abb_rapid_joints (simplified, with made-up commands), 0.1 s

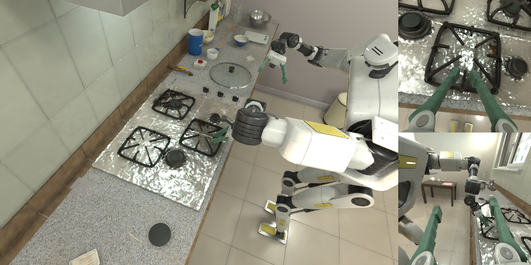R joints 63 52 -27 116 -52 42 -132, 454 -130 337, -15 99 -7, 96 16 24, 124. L joints 118 17 -120 109 -65 -43 5, 608 151 41, 61 4 -79, 7 -100 0, 26. Torso joints 490. Camera 411 907 991, 24 -60 -76, -90 -44 7
T_ROB_R: MoveAbsJ [63.4,51.6,-26.8,115.8,-52.3,41.7,-132.5], v10, fine, tool0;
T_ROB_R: g_MoveTo 124.0;
T_ROB_L: MoveAbsJ [118.2,17.2,-119.6,109.3,-65.1,-43.1,4.9], v10, fine, tool0;
T_ROB_L: g_MoveTo 25.5;
Set_torso [489.5];

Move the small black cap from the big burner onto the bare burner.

T_ROB_L: MoveAbsJ [119.7,17.9,-118.5,110.3,-66.2,-41.3,5.3], v80, fine, tool0;
